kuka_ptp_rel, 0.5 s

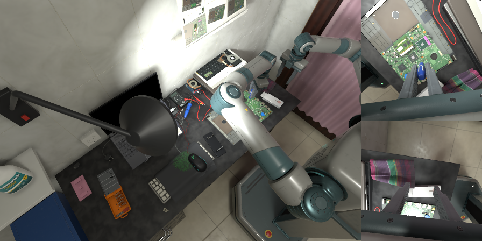R joints 68 61 -58 122 87 -106 -32, 497 -347 147, 0 0 -100, -100 1 0, 60. L joints 103 -2 -104 87 104 -77 146, 548 -134 144, 0 1 -100, 87 -49 -1, 19. Torso joints 626. Base. Camera 252 577 1131, 39 -27 -88, -65 -76 -5

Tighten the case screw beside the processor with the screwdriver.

L: PTP_REL {A1 -1.73, A2 0.07, A3 -1.10, A4 0.57, A5 -2.06, A6 1.63, A7 0.83}
L: GRIP(0.0)
